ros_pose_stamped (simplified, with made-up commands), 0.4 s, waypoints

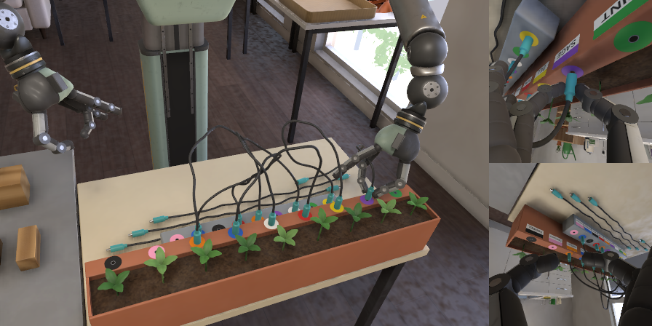R 506 -328 243, 35 35 -87, -71 70 0, 25, tips 0 -22 129, 23 100 131, 0 20 130, -23 102 129. L 709 241 142, 25 -49 -84, 82 57 -9, 6, tips 0 13 144, 23 -79 145, 0 -11 146, -23 -78 145. Base. Camera 1162 -278 711, -70 32 -64, 36 93 7
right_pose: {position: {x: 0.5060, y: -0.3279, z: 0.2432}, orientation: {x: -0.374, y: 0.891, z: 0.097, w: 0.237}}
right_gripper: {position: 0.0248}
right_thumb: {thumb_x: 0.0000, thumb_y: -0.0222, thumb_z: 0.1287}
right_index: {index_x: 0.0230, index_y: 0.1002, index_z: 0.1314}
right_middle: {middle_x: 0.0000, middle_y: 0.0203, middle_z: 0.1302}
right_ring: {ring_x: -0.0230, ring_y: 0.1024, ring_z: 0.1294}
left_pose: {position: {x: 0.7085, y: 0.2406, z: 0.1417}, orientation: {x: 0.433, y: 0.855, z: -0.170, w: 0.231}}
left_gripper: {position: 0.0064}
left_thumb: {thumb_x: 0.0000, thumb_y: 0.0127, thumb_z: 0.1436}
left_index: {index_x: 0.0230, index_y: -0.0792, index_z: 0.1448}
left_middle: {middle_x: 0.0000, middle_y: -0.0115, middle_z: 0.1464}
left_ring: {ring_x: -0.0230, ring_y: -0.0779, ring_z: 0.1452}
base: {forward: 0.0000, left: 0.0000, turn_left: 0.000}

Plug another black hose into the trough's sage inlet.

right_pose: {position: {x: 0.5062, y: -0.3278, z: 0.2432}, orientation: {x: -0.374, y: 0.891, z: 0.096, w: 0.236}}
right_gripper: {position: 0.0249}
right_thumb: {thumb_x: 0.0000, thumb_y: -0.0221, thumb_z: 0.1288}
right_index: {index_x: 0.0230, index_y: 0.1036, index_z: 0.1280}
right_middle: {middle_x: 0.0000, middle_y: 0.0204, middle_z: 0.1302}
right_ring: {ring_x: -0.0230, ring_y: 0.1024, ring_z: 0.1295}
left_pose: {position: {x: 0.7076, y: 0.2411, z: 0.1328}, orientation: {x: 0.432, y: 0.856, z: -0.169, w: 0.229}}
left_gripper: {position: 0.0000}
left_thumb: {thumb_x: 0.0000, thumb_y: -0.0147, thumb_z: 0.1275}
left_index: {index_x: 0.0230, index_y: -0.0789, index_z: 0.1450}
left_middle: {middle_x: 0.0000, middle_y: 0.0319, middle_z: 0.1154}
left_ring: {ring_x: -0.0230, ring_y: -0.0776, ring_z: 0.1453}
base: {forward: 0.0001, left: -0.0001, turn_left: 0.000}
